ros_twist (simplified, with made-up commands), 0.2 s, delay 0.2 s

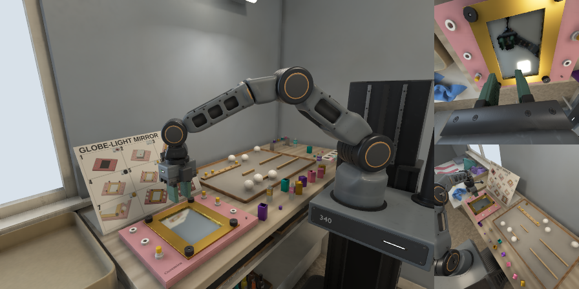R 504 -350 139, 1 1 -100, -100 0 -1, 32. Base. Camera 847 174 450, -67 -70 -25, -72 70 -3

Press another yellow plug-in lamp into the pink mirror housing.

twist: {linear: {x: -0.212, y: -0.099, z: 0.000}, angular: {x: 0.00, y: 0.00, z: 0.00}}
gripper: {position: 0.032}
cmd_vel: {linear: {x: 0.000, y: 0.000}, angular: {z: 0.00}}
